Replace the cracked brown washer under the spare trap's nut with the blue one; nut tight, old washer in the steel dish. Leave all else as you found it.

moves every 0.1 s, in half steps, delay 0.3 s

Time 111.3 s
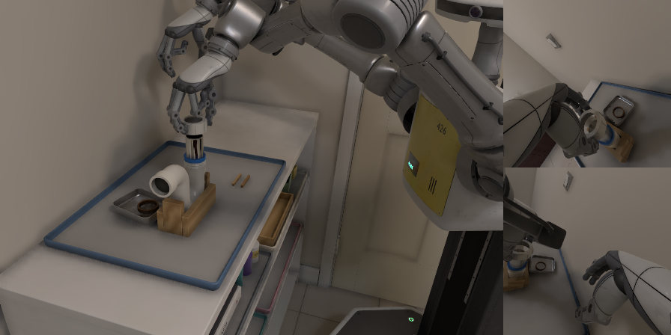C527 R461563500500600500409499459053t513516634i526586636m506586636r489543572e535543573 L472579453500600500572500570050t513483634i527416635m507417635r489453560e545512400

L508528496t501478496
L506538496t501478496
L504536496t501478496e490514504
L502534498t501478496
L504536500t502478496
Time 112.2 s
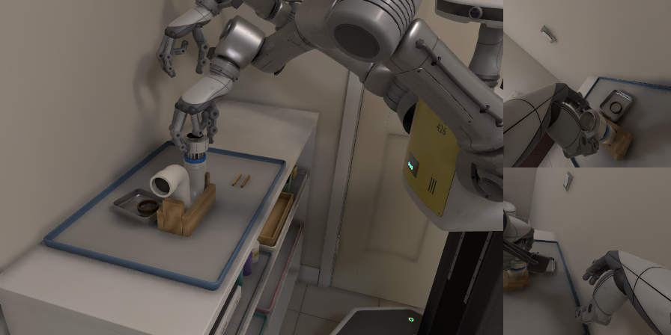C527 R461563500500600499409499459053t513516634i526586636m506586636r489543572e535544573 L473591453500600500572500570050t513483634i527416635m507417635r489453560e543516400

L504518498t502478496
Lt502477496
Lt502477496
Lt502477496m500509499
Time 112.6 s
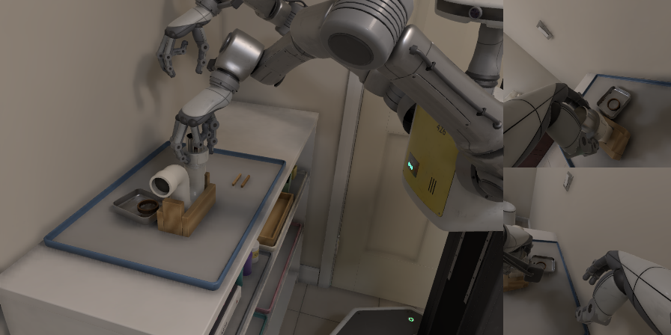C527 R461563500500600500409499459053t513516634i526586636m506586636r489543572e535544573 L473596452500600500572500570050t513483634i526416635m507418635r489453560e541518400

Lt502477496
L502506498502508500500t502476496
L502506498502522500500t502476495
R502498496 L502506498500542498500t502477496m500508498e500504462
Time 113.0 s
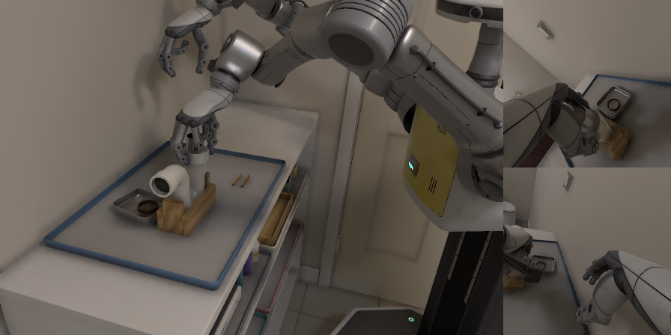C527 R461563500500600500409499459053t513516634i526586636m506586636r489543572e535544573 L473596452500600500572501570050t513483634i526416635m507418635r489453560e541518400

L502506496500560498500t501477496
L500504498502580498500t501478496
L502500498502600498500t501478496e510528398
L502500498502612500500t501478496
